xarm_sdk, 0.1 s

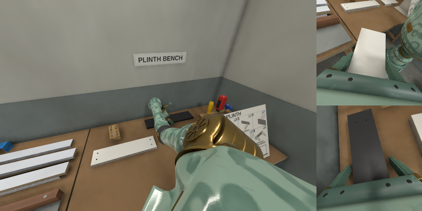R 321 -714 16, -44 -43 -79, -71 71 0, 110. L 324 214 129, 0 -76 -64, -100 -1 0, 90. Base. Head -63 33. Camera 105 -79 578, 38 -75 -55, -89 -45 0
right.set_servo_cartesian([320.7, -714.1, 15.9, 179.7, -37.6, -135.0])
right.set_gripper_position(850)
left.set_servo_cartesian([323.9, 214.2, 129.3, 179.9, -49.8, -89.6])
left.set_gripper_position(694)
base.move(0.0, 0.0, 0.0)
head.move(-63.1, 33.2)

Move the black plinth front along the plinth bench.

right.set_servo_cartesian([320.6, -714.2, 15.9, 179.6, -37.5, -134.9])
left.set_servo_cartesian([323.9, 214.2, 129.9, 180.1, -49.9, -89.8])
left.set_gripper_position(614)
base.move(0.0, 0.2, 0.0)
head.move(-63.0, 33.2)
